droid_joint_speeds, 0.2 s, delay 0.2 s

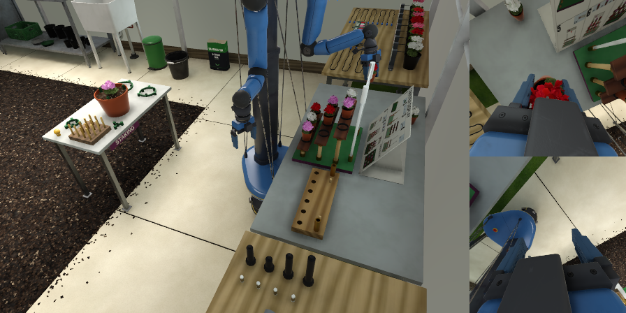R joints 52 -8 114 0 -105 -52, 266 -451 165, 0 0 -100, 0 -100 0, 94. L joints 28 -14 131 10 -103 -32, 363 325 244, 29 -4 -96, -12 -99 0, 52. Torso joints 778. Base. Camera 1221 -1117 1097, -63 40 -66, 59 80 -8

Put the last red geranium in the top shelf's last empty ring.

[0.00, 0.00, 0.00, 0.00, 0.00, 0.00, 0.00, -0.82, -0.17, 0.28, -0.17, -0.02, 0.67, 0.48, 0.000, 0.000, 0.000, 0.00]
